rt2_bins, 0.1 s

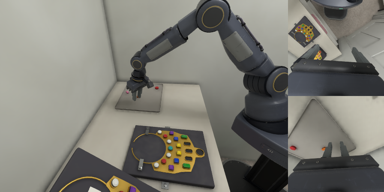R 359 -650 71, 1 -21 -98, 100 8 0, 26. L 376 31 467, 0 0 -100, 0 100 0, 110. Base. Camera 722 -117 518, -50 -65 -57, -77 64 -5

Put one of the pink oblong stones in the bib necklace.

0 123 110 127 126 126 121 195 128 128 128 128 128 128 0 128 128 128
